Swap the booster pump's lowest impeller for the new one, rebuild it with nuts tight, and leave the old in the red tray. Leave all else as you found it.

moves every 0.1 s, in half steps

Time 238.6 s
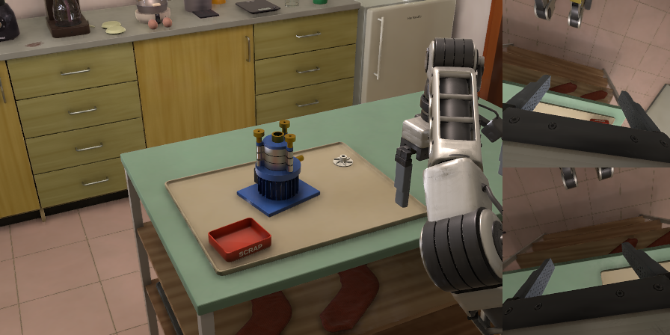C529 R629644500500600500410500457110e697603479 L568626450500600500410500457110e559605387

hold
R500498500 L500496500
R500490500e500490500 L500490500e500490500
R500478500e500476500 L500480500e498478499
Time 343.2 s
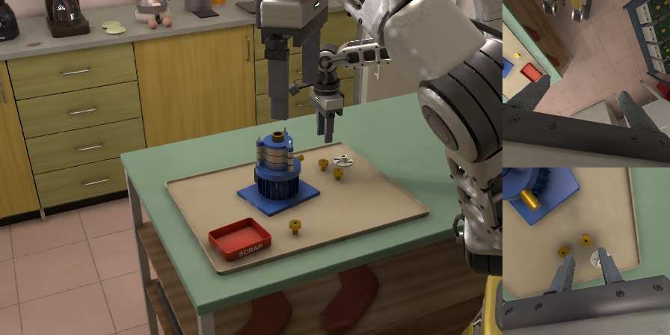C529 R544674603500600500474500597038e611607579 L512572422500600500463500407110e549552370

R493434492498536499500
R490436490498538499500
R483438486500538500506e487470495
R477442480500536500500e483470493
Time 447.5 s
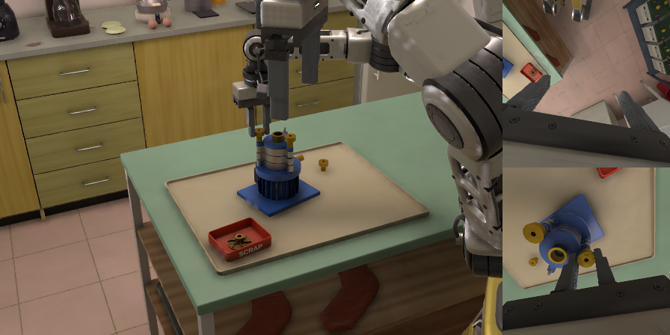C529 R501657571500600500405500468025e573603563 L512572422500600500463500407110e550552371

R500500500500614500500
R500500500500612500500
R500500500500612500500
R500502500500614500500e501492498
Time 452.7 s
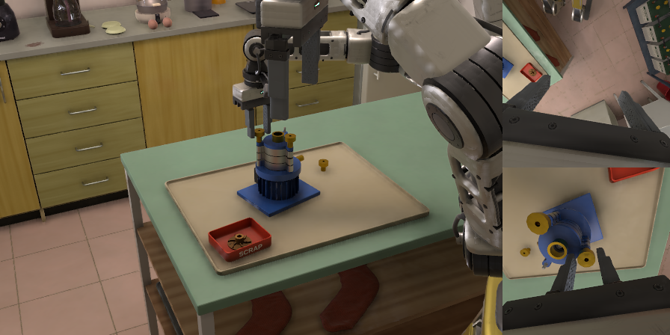C529 R501657571500600500419500442033e573604563 L512572422500600500463500407110e550552371

R500500500500388500500
R500500500500396500500
R500500500500428500500
R500500500501474498486
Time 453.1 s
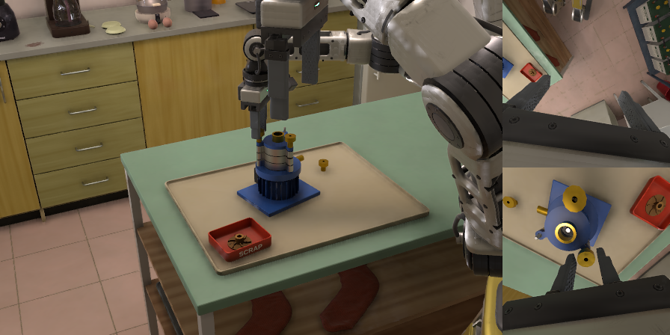C529 R501657571500600500468500405028e573604563 L512572422500600500463500407110e550552371

R500502500501534498500
R500500500500586500500
R500500500500610500500
R500500500500612500500
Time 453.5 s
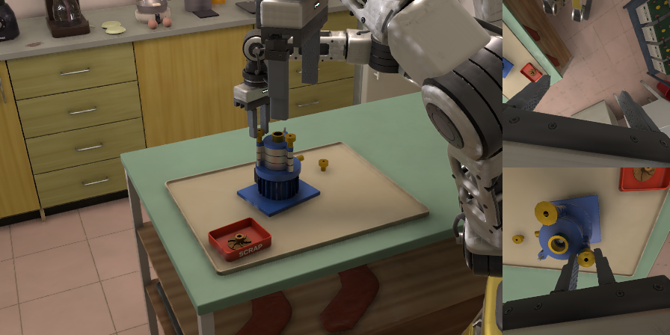C529 R501657571500600500420500440026e573604563 L512572422500600500463500407110e550552371

R500500500500612500490
R500500500500614500500e501492498
R500500500500614500500
R500500500500614500500
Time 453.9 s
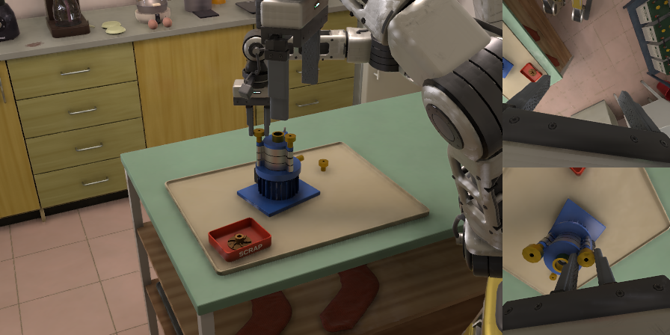C529 R501657571500600500402500519025e573603563 L512572422500600500463500407110e550552371

R500500500500612500500
R500500500500612500500
R500500500500614500500
R500500500500614500500
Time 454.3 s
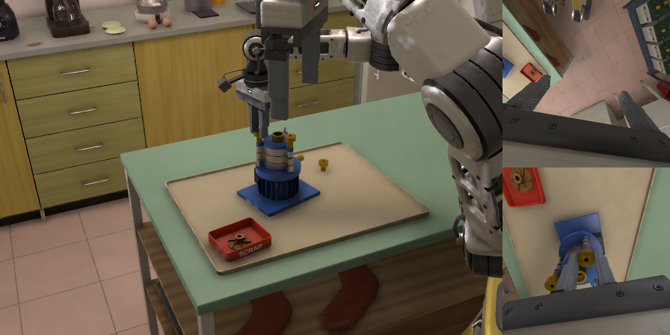C529 R501657571500600500448500586025e572603563 L512572422500600500463500407110e550552371

R500500500500614500500
R500500500500612500500e501490498
R500500500500612500500
R500500500500614500500
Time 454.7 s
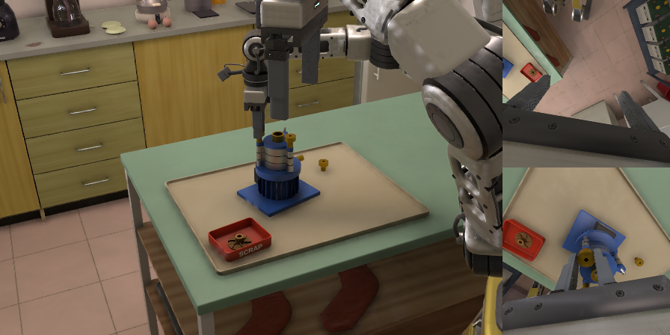C529 R501657571500600500518500598025e572601562 L512572422500600500463500407110e550552371

R500500500500614500500
R500500500500612500500
R500500500500612500500
R500500500500614500500
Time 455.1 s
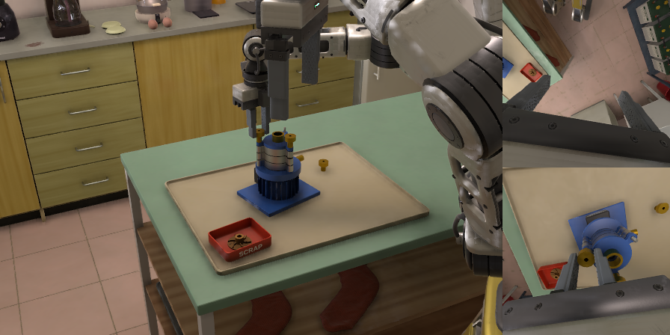C529 R501657571500600500590500544025e572601562 L512572422500600500463500407110e550552371

R500500500500614500500
R500500500500614500500e499490497
R500500500500612500500
R500500500500612500500
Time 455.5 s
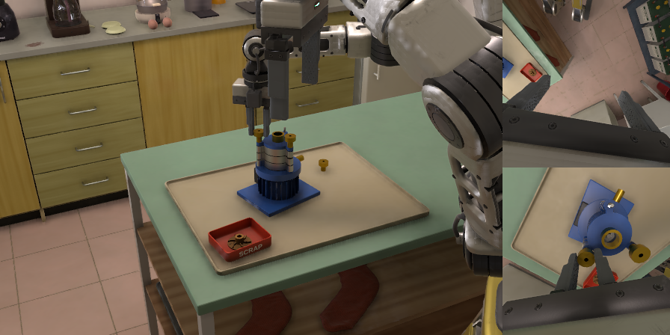C529 R501657571500600500593500463025e572599562 L512572422500600500463500407110e550552371

R500500500500614500500
R500500500500614500500
R500500500500614500500
R500500500500606500500
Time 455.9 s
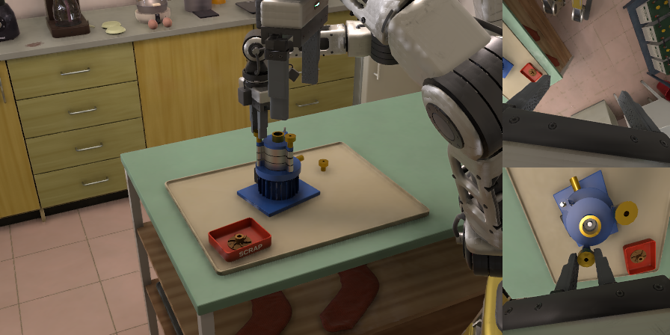C529 R501657571500600500535500407025e572598562 L512572422500600500463500407110e550552371

R500500500500566500500
R500500500500524500500
hold
hold
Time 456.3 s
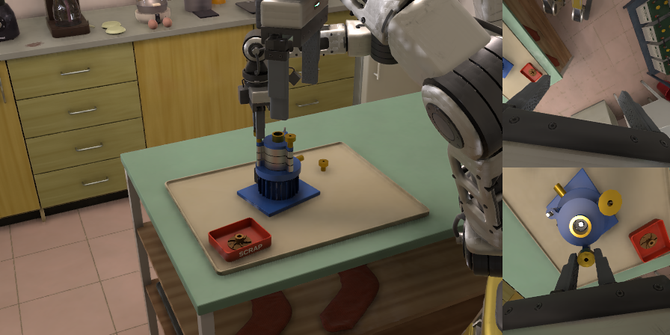C529 R501657571500600500517500401025e572598562 L512572422500600500463500407110e550552371

R500500500500456500510
R500500500500410500508
R500500500500392500500e500502500
R500502500500392500500
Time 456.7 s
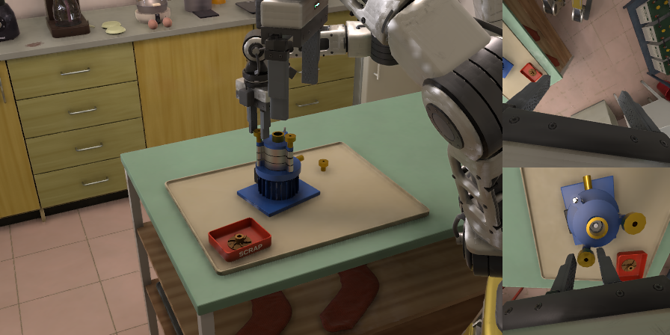C529 R501657571500600500570500429033e572598562 L512572422500600500463500407110e550552371

R500500500500390500500
R502500501500390500500
R502500501500390500500
R500500500500390500500
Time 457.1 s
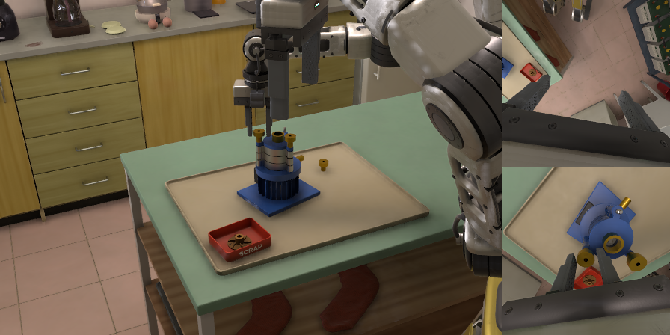C529 R501657571500600500600500502033e573600562 L512572422500600500463500407110e550552371

R497500501502390501500
R498500499500390500500
R500502500500390500500
R500500500500390500500e503496499
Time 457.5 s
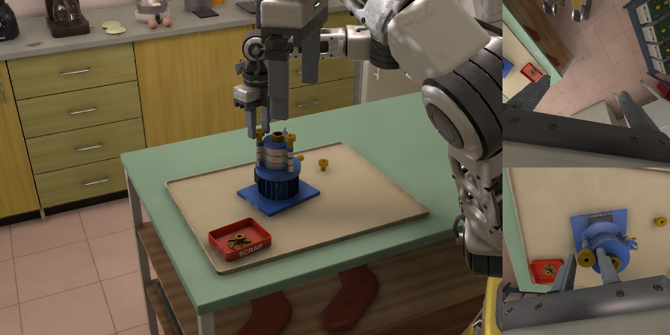C529 R501657571500600500575500567033e572601562 L512572422500600500463500407110e550552371

R500500500500390500500
R500498500500390500500
R500502500500390500500
R500500500500390500500
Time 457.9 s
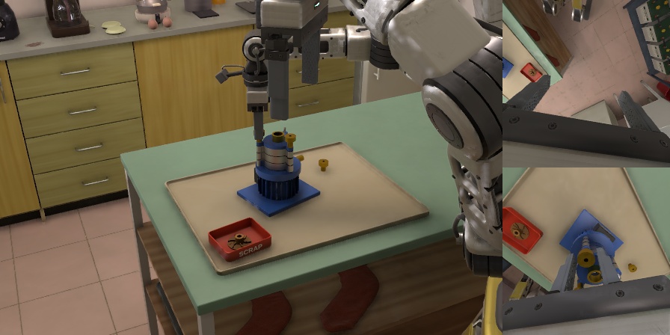C529 R501657571500600500503500600033e572601562 L512572422500600500463500407110e550552371

R500500500500390500500
R500500500500390500500
R500500500500392500500
R500500500500398500500
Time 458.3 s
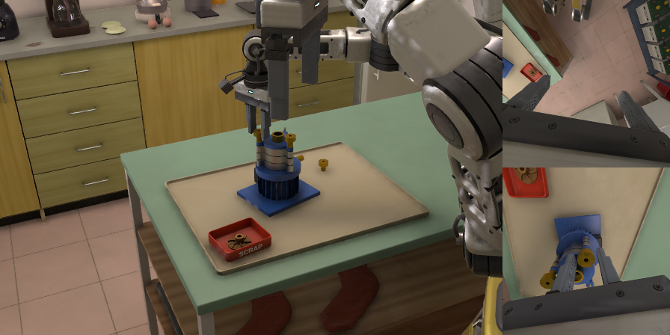C529 R501657571500600500424500565033e572603563 L512572422500600500463500407110e550552371

R502500501500430500500
R500500500500466500500
R500500500500488500500
hold
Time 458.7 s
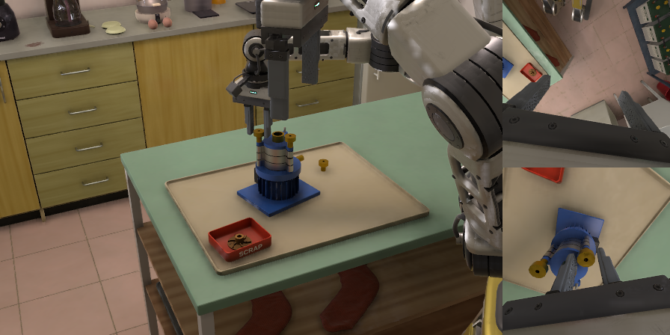C529 R501657571500600500410500544033e573603563 L512572422500600500463500407110e550552371

hold
R500500500500500500476
hold
hold
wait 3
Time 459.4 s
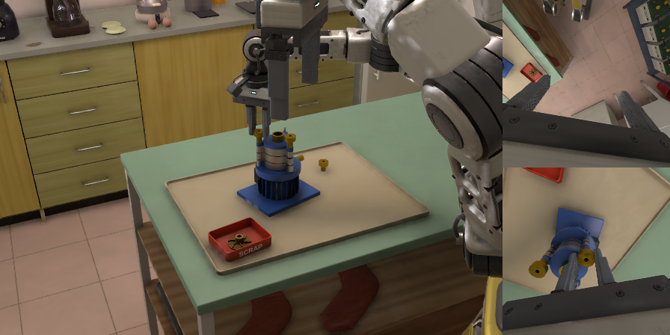C529 R501657571500600500410500544025e573603563 L512572422500600500463500407110e550552371

R500500500500542500500
R500500500500584500500
R500500500500600500500
R500500500500600500500e499490497
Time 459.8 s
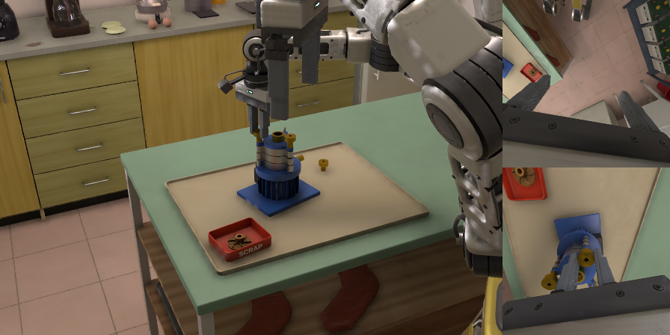C529 R501657571500600500441500580025e573603563 L512572422500600500463500407110e550552371

R500500500500600500500
R500500500500598500500
R500500500500582500500
R500500500500564500500
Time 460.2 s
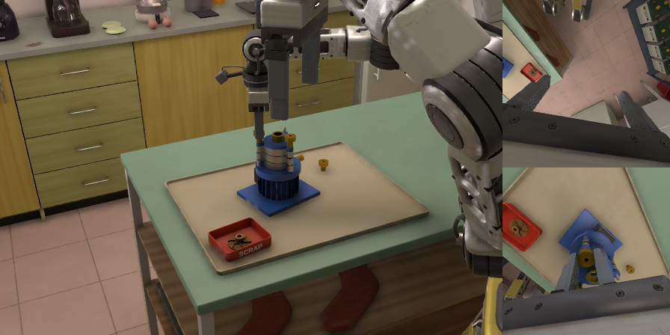C529 R501657571500600500505500600025e572601562 L512572422500600500463500407110e550552371

R500500500500556500500
R500500500500554500500
R500500500500554500500
R500500500500554500500
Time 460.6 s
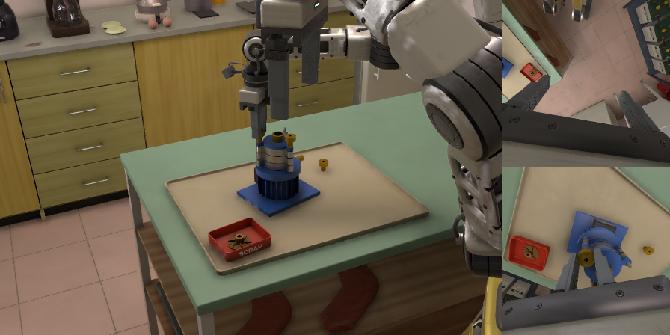C529 R501657571500600500544500590025e572601562 L512572422500600500463500407110e550552371

R500500500500554500500
R500500500500554500500
R500500500500554500500
R500500500500554500500
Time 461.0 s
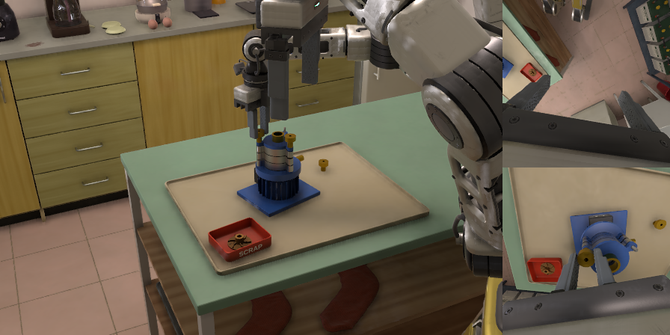C529 R501657571500600500575500566025e572601562 L512572422500600500463500407110e550552371

R500500500500554500500
R500500500500554500500
R500500500500554500500
R500500500500556500500
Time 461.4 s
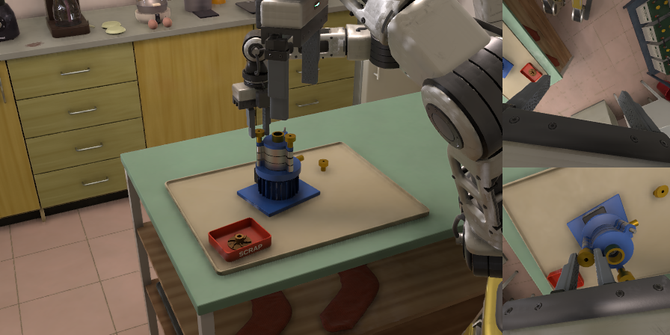C529 R501657571500600500595500532025e572601562 L512572422500600500463500407110e550552371

R500500500500556500500
R500500500500556500500e499490497
R500500500500556500500
R500500500500556500500
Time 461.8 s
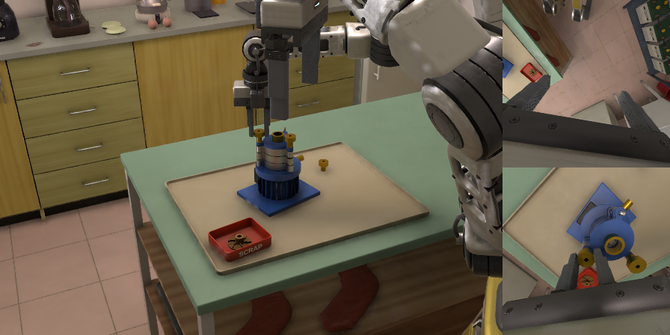C529 R501657571500600500600500492025e572599562 L512572422500600500463500407110e550552371

R500500500500556500500
R500500500500554500500
R500500500500542500500
R500500500500530500500
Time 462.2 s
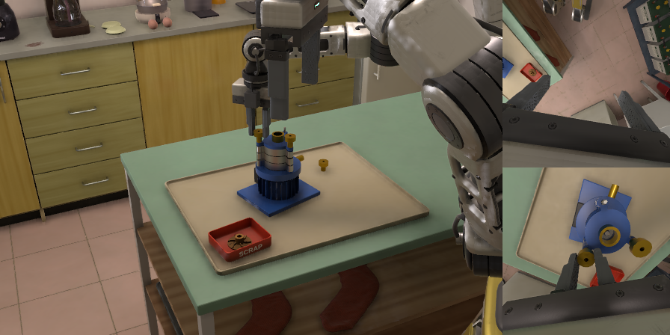C529 R501657571500600500591500459025e572599562 L512572422500600500463500407110e550552371

R500500500500524500500
R500500500500522500500
R500500500500494500500
hold
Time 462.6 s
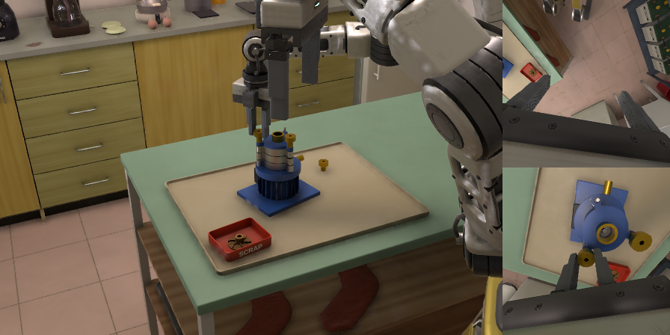C529 R501657571500600500588500453025e572599562 L512572422500600500463500407110e550552371

hold
hold
hold
R500500500500502500514
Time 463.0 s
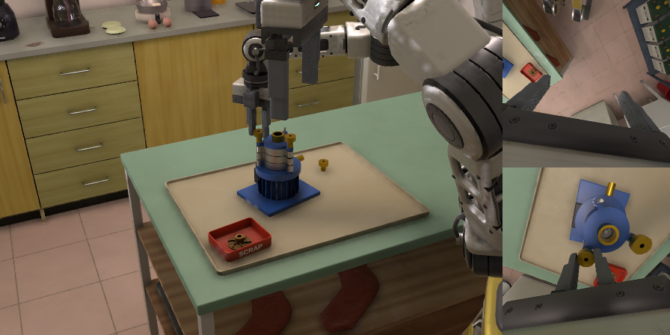C529 R501657571500600500590500455026e572599562 L512572422500600500463500407110e550552371

hold
hold
hold
R502492501500496500500
R505474503500488500500
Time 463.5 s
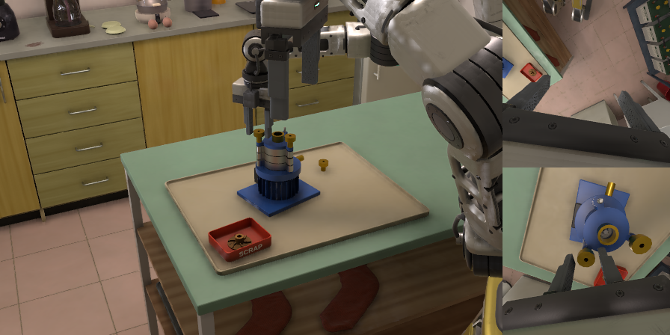C529 R501657571500600500590500456038e572599562 L512572422500600500463500407110e550552371

R518464512500478500500
R546470532500468500500
R572484551500462500500
R584494560500460500500
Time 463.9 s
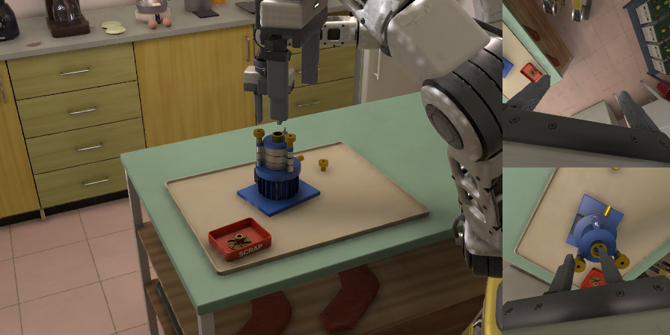C529 R510651577500600500597500476038e581596567 L512572422500600500463500407110e550552371

R585498560500460500500
R585498558500460500500
R585502558500462500500
R585508558500462500500
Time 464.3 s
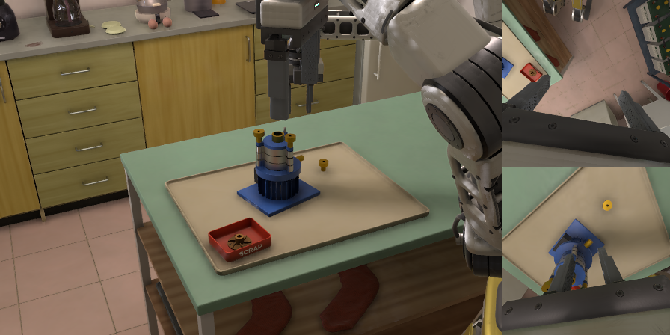C529 R528651590500600500600500505038e599598575 L512572422500600500463500407110e550552371

R578524554500460500500
R564550546501460498500
R549576536499460497500
R533592523500460500500e521526507
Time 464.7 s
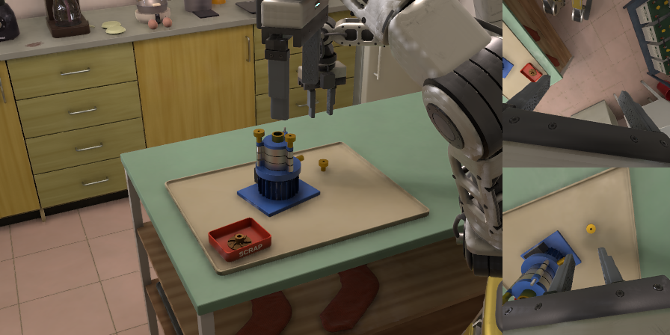C529 R541658600500600500595500530038e610604579 L513572422500600500463500407110e550552371

R518600512500462500500
R507600504500462500500
R504594502500464500500
R500574500500468500500
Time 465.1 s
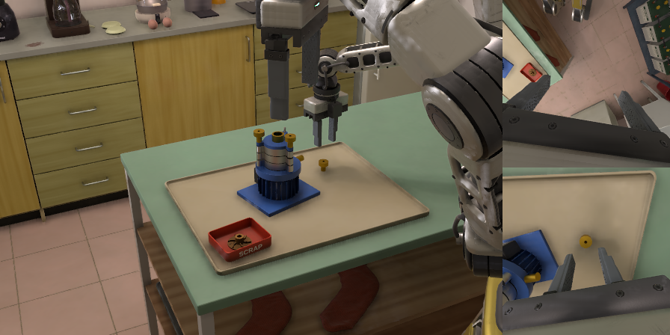C529 R544681602500600500581500559038e610609579 L512572422500600500463500407110e550552371

R500548500500478500500
R498520499502490501500
R500504500
R500500500499500502500
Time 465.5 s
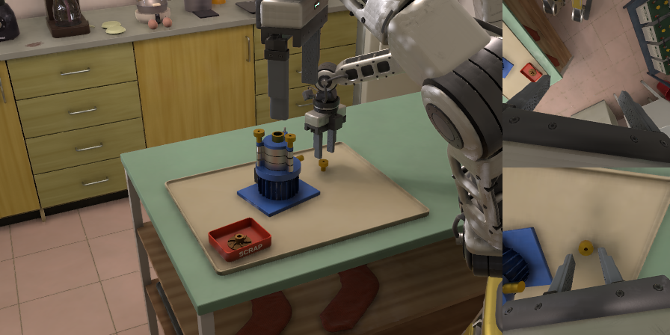C529 R544688602500600500574499567038e609611579 L512572422500600500463500407110e550552371

hold
R500500500500500500500
R500504500
R499518502
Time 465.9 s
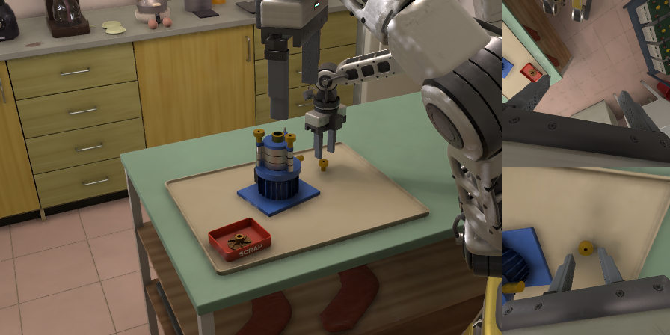C529 R544688602500600500574500567038e609612579 L512572422500600500463500407110e550552371

R497532501
R497538501
R499532502
R500518500
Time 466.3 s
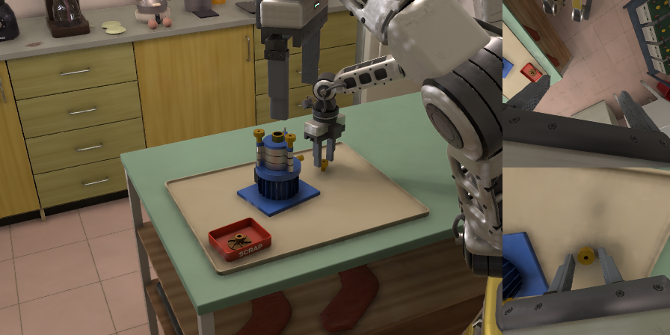C529 R544695603500600500574500567038e607614579 L512572422500600500463500407110e550552371

hold
hold
R500500500500500500482
hold
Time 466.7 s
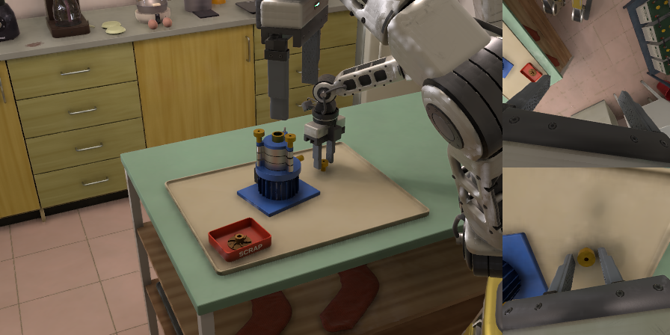C529 R544696602500600500574500567038e607614579 L512572422500600500463500407110e550552371

hold
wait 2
R500500500500500500490
hold
hold
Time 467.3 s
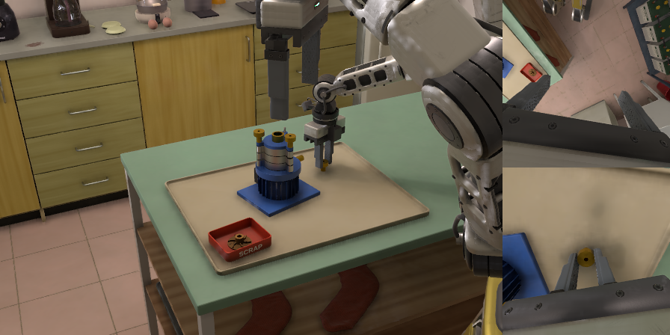C529 R544696602500600500574500567025e607614579 L512572422500600500463500407110e550552371

R500480500500490500500
R500454500500480500500
R500424500500470500500
R500404500500464500500e518466501
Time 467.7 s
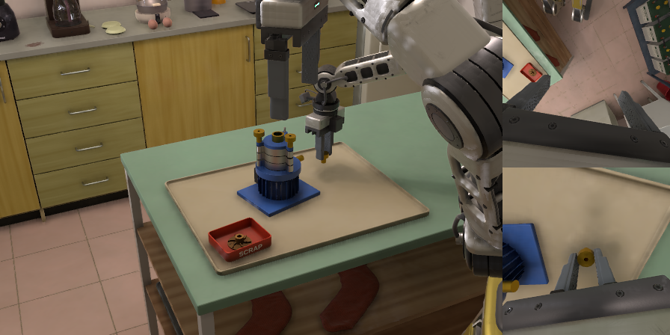C529 R544690602500600500567500574025e609612579 L512572422500600500463500407110e550552371

R498394499500460500500e514462499
R496394498500460500500
R492396493498460499500
R483398489499462497500
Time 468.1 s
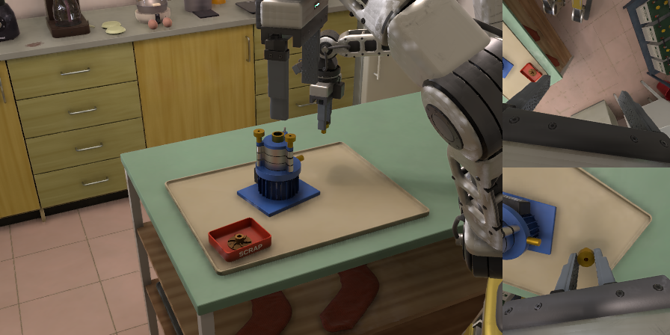C529 R543664602500600500540500592025e612605579 L512572422500600500463500407110e550552371

R470406479501462498500
R454416468500460500500
R435444456500460500500
R422472446500462500500
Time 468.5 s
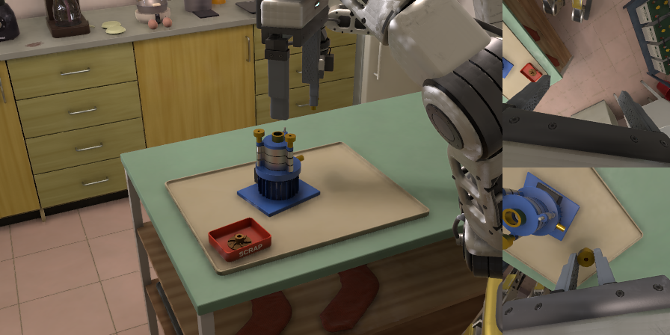C529 R534647595500600500511500599025e603598576 L513572422500600500463500407110e550552371

R415496442500462500500
R419506444500462500500
R442524459500466500500
R470534479499474502500
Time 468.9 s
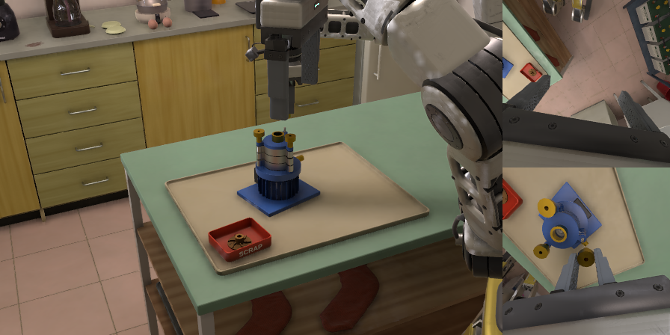C529 R518648584501600500484500599025e589598572 L512572422500600500463500407110e550552371

R489524494
R498508499
R500500500500500500500
hold
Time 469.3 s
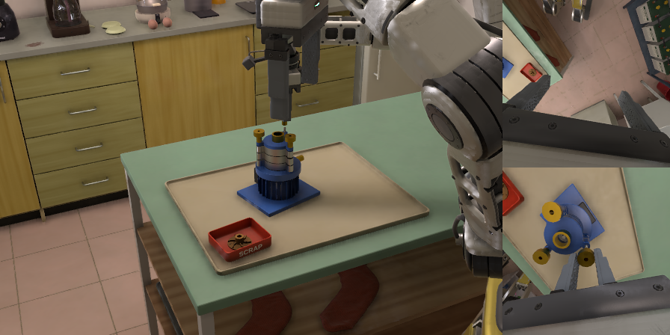C529 R517651583500600500478500598025e588599572 L512572422500600500463500407110e550552371

hold
R502506501
R503512499e506496501
R502516501
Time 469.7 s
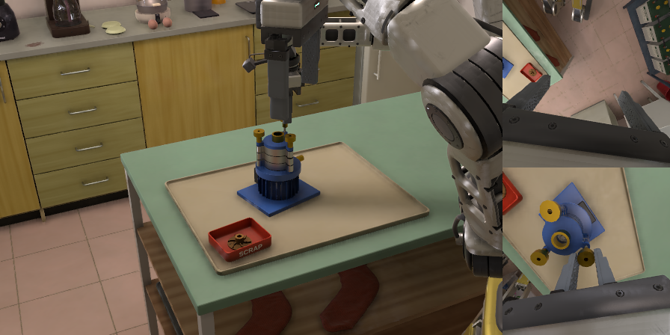C529 R517653583500600500478500598025e588599572 L512572422500600500463500407110e550552371

R500514500
R500516500
R500514500
R500510500
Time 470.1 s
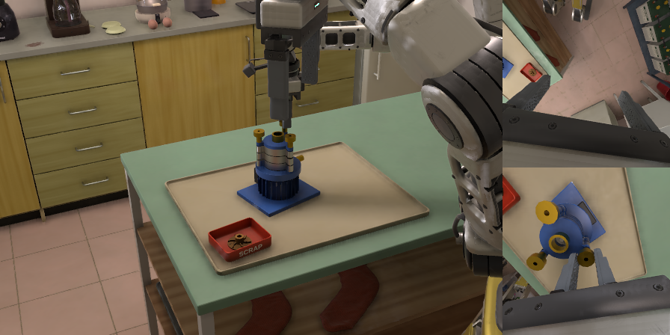C529 R517656583500600500478500598025e588600572 L512572422500600500463500407110e550552371

hold
hold
hold
R500504500500544500500
R500504500500588500500
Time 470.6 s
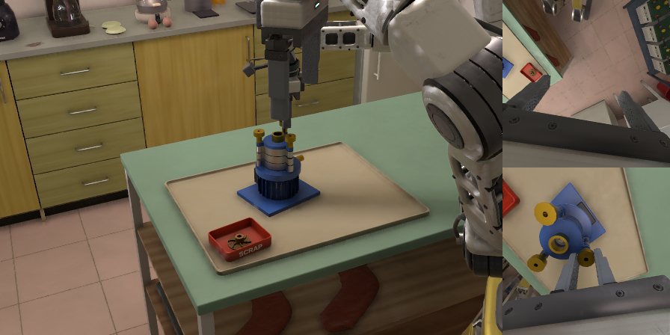C529 R517656583500600500490500599025e588600572 L512572422500600500463500407110e550552371

R500504500500608500500
R502504501500610500500
R502504501500610500500
R502504501501610498500
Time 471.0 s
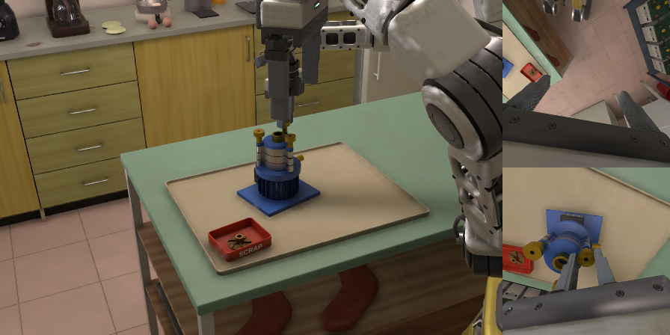C529 R517656583500600500563500577025e589600572 L512572422500600500463500407110e550552371

R501504503501610498500e497490496
R501504503500610500500
R501504503500612500500
R502504501501612498500
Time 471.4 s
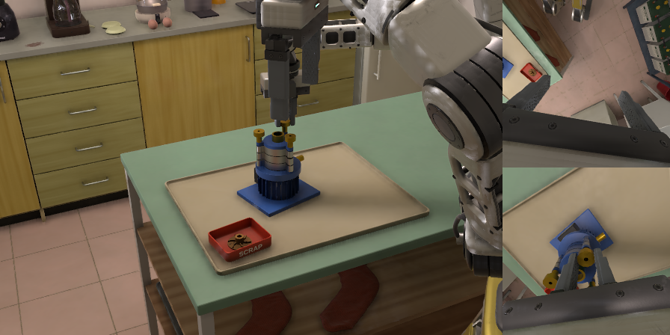C529 R517656583500600500600500508025e588598572 L512572422500600500463500407110e550552371

R502502501500610500500
R502502501500610500500
R502502501498610499500e497490496
R502502501498610499500
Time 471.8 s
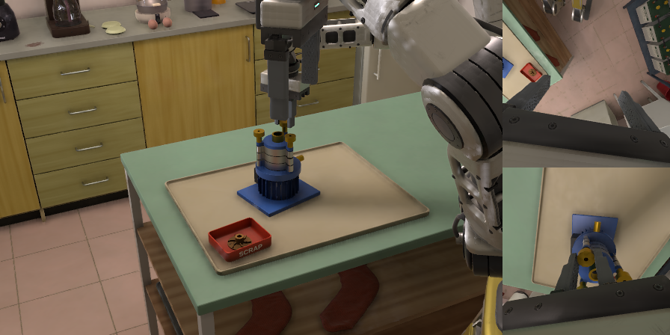C529 R517656583500600500575500434025e588597571 L512572422500600500463500407110e550552371

R502502501500610500500
R504502502500602500500
R504502502498564499500
R502502501501524498500
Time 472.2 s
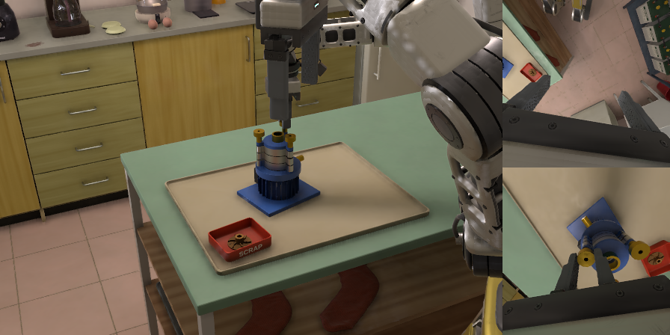C529 R517656583499600500520500402025e588596571 L512572422500600500463500407110e550552371

hold
hold
R502502501500454500510
R502502501500410500508
